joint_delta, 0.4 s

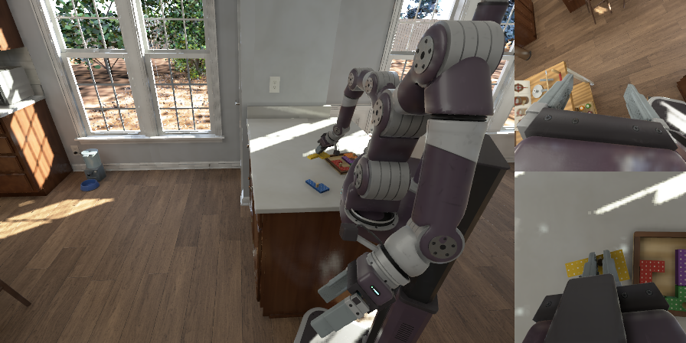R joints 57 45 38 84 -32 -24 13, 368 -580 103, 48 -35 -81, -59 -81 0, 14. L joints 112 3 26 134 82 42 -10, 103 484 307, 57 37 -73, 8 -91 -40, 94. Torso joints 929. Base. Camera 90 803 769, 37 -77 -51, -90 -44 1

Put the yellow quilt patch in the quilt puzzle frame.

R485465551481788517390486 B500500500
